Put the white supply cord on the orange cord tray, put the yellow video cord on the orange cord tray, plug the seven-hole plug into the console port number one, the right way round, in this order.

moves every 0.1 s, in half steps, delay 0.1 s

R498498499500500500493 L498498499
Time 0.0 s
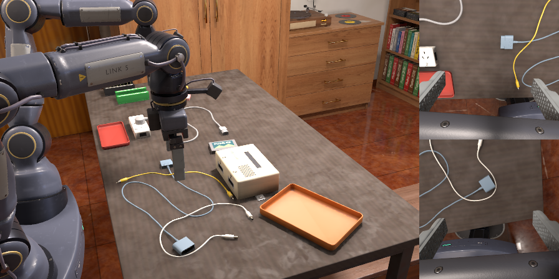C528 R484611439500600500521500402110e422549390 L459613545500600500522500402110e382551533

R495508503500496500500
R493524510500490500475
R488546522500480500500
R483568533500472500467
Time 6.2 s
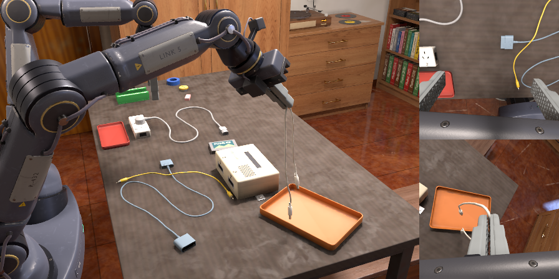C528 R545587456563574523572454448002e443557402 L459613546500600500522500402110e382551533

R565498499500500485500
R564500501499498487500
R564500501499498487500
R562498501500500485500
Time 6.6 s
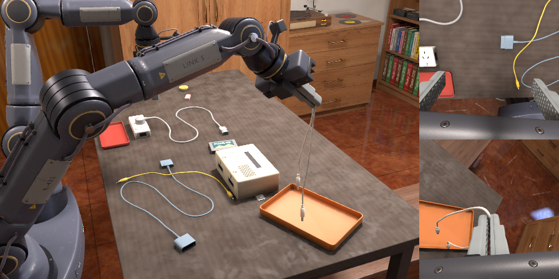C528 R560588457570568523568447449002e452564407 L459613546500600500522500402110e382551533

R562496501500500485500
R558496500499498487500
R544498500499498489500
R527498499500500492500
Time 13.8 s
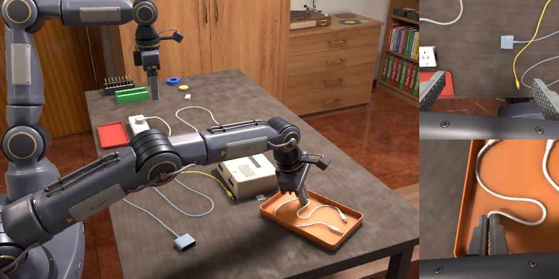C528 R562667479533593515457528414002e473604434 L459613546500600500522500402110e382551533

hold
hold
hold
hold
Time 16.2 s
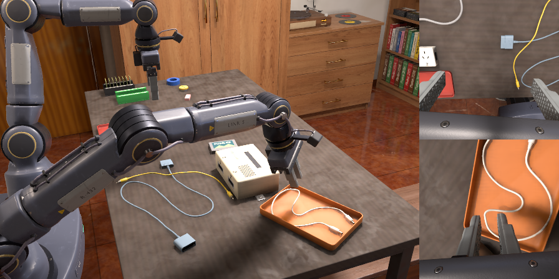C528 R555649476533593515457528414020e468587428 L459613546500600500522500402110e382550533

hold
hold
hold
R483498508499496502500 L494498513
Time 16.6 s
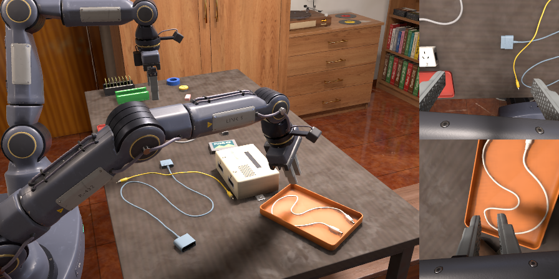C528 R554647476532593515457528414020e467586428 L459613546500600500522500402110e382550533

R464498517497494503500 L491498531
R439496533493488504500 L485498556
R420494542490484506500 L481500569
R409496550490482508500 L483500560
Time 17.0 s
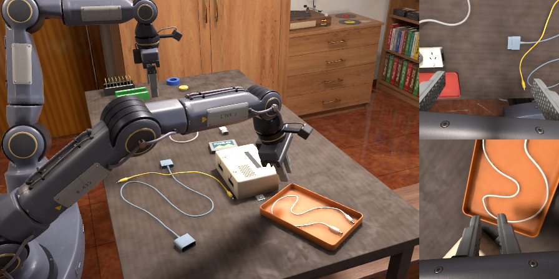C528 R547647480530595514461525411020e464582429 L458613553500600500522500402110e381551533

R409496550491482510500 L489498539
R407496551491482510500 L495498519
R405496552491482510500
R405496551491480510500
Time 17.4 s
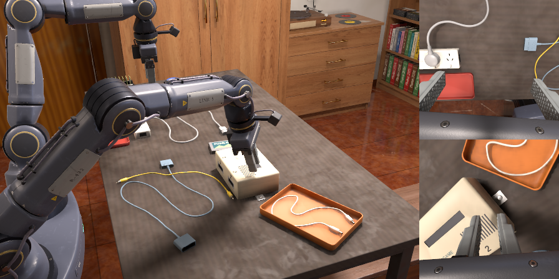C528 R527646492522597510473516405020e457576434 L455613563500600500522500402110e382551534

R405496551491480510500
R407496551493480510500
R409498550492482512500
R410504548492482512500
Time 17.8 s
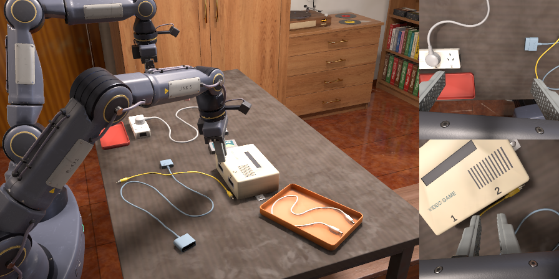C528 R504646505513599506488507401020e449573441 L455613563500600500522500402110e382551534

R410516548493480510500
R415538543495480511500
R428552536495480511500
R450546523495486509500
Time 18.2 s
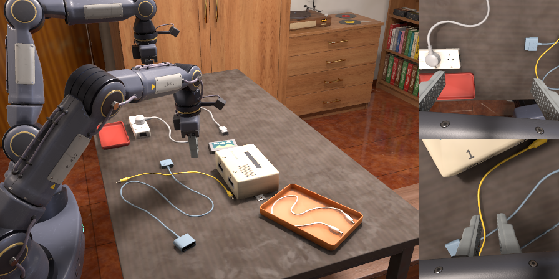C528 R487650514505600502501502400020e446574447 L455613563500600500522500402110e382551534

R467530516498492506500
R484514504501496502500
R494504498
R499498498500500500500
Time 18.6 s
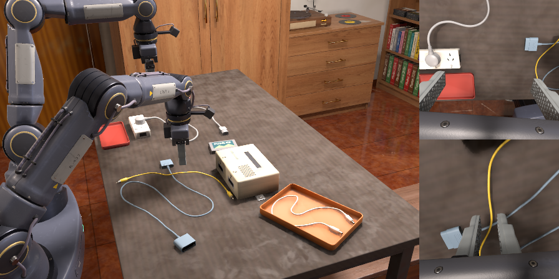C528 R479658518500600500509500400020e446577451 L455613563500600500522500402110e382551534

L499498498
hold
hold
R501498496 L497496495
hold
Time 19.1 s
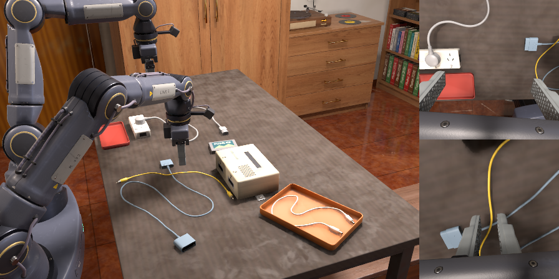C528 R479658518500600500509500400020e446577451 L455613563500600500522500402110e382551534

R501498496
hold
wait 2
R499504498
R497512497
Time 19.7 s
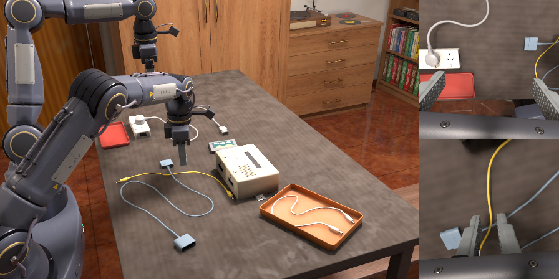C528 R480658518500600500509500400020e446577451 L455613562500600500522500402110e382551534

R497524495500498500500
R499534496
R499538496500498500500
R499538498
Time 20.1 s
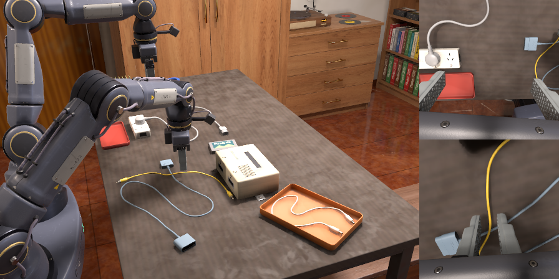C528 R480663518500600500509500400020e447578451 L455613562500600500522500402110e382551534

R497528497
R497516497
R499506498
hold
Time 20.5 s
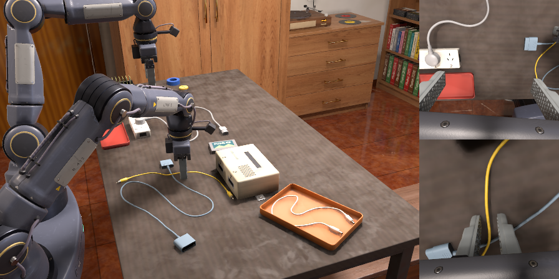C528 R479670517500600500510500401020e448581452 L455613563500600500522500402110e382551534

hold
R499498498500498500480
hold
hold
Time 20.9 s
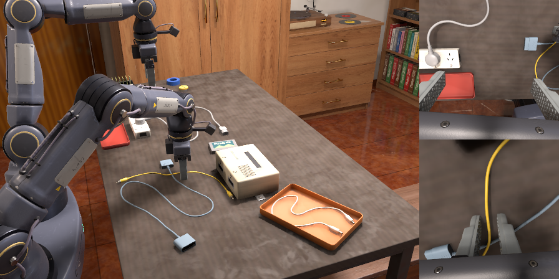C528 R479670517500600500511500401020e448581453 L455613562500600500522500402110e382551534

hold
hold
hold
hold
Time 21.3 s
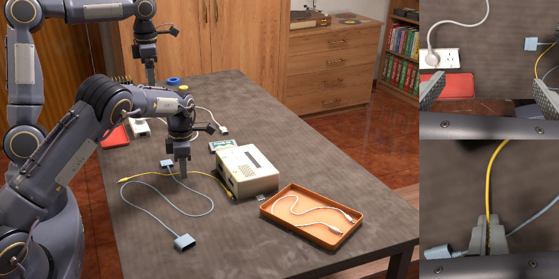C528 R479670517500600500511500401002e448581453 L455613562500600500522500402110e382551534

hold
R499480496502498499500
R498458493505494497500
R494428484505490495500
R489410474505488495500e485450450
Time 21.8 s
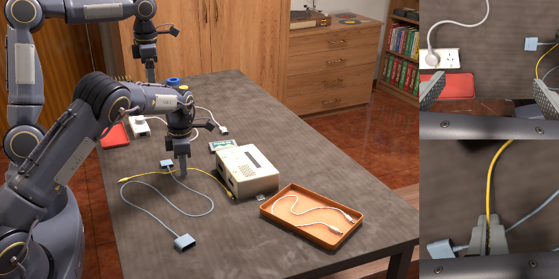C528 R479666517501600502513501401002e447578450 L455613563500600500522500402110e382551534

R485400465506486493500e482442437
R483404456506484493500e477442433
R484402452506484493500
R489406451506486493500
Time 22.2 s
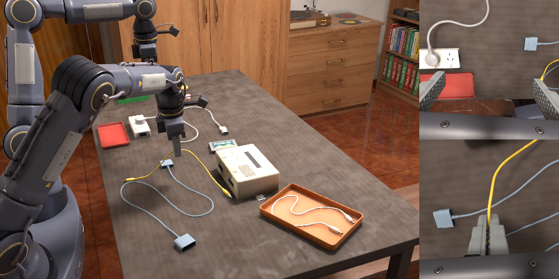C528 R477645510505600507524505403002e443565437 L455613562500600500522500402110e382551534

R506404454507484491500 L499498498
R531406457505484491500
R553416465503486490500
R571420470503484488500
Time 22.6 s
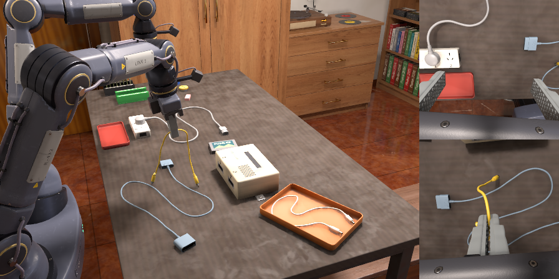C528 R479625500510599512536508407002e438557423 L455613562500600500522500402110e382551534

R574426471501484488500
R579424470502486486500
R583436471502486486500
R588450468502486486500
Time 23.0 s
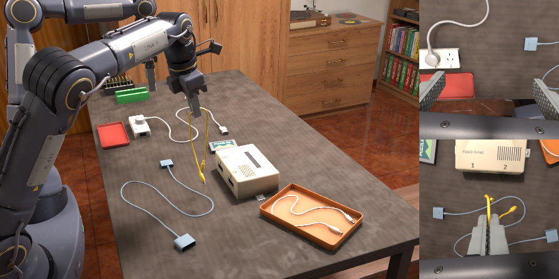C528 R495608494517597516547506412002e440558421 L455613562500600500522500402110e382551534

R593472465500486485500
R594490466498488483500
R596498466498488483500
R594498466498488483500
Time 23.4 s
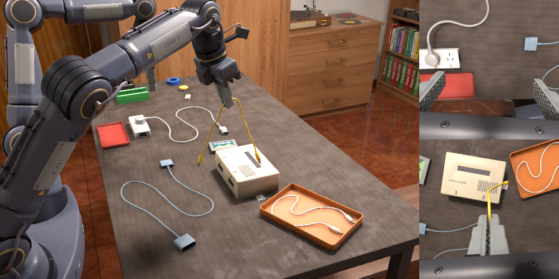C528 R516601488526595518556500417002e447562422 L455613562500600500522500402110e382551534

R593502465498488485500
R593508465496488484500
R585526470495488486500
R574540473495488488500
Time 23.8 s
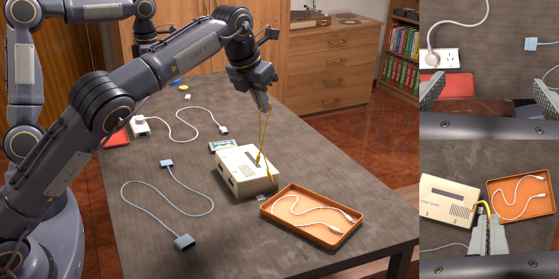C528 R537602481535592519564492423002e456571425 L455613562500600500522500402110e382551534

R551540481496490493500
R528530489497494495500
R510514494
hold
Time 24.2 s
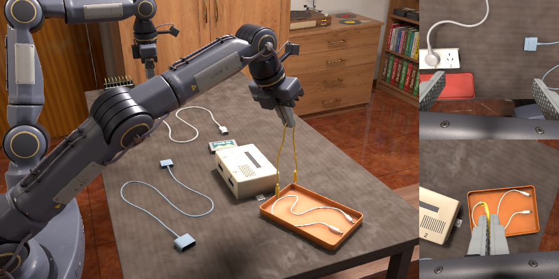C528 R549610477538590519569486429002e462578426 L455613562500600500522500402110e382551534

R497498497
hold
hold
hold
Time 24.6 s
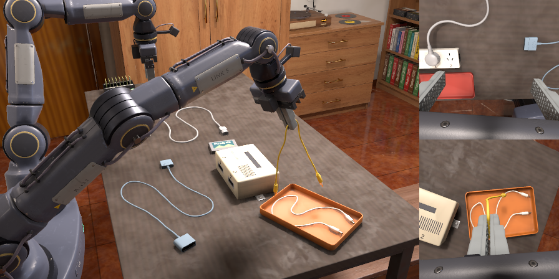C528 R550611476539590519569485429002e462578425 L455613562500600500522500402110e382551534

hold
hold
hold
hold
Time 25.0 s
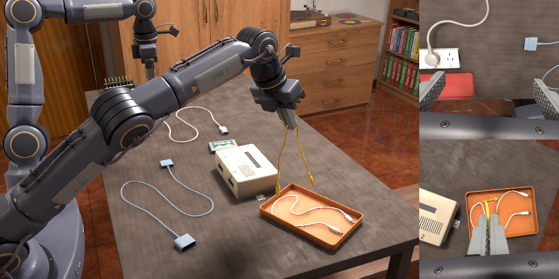C528 R550611476539590519569485429002e462578425 L455613562500600500522500402110e382551534

hold
hold
hold
hold
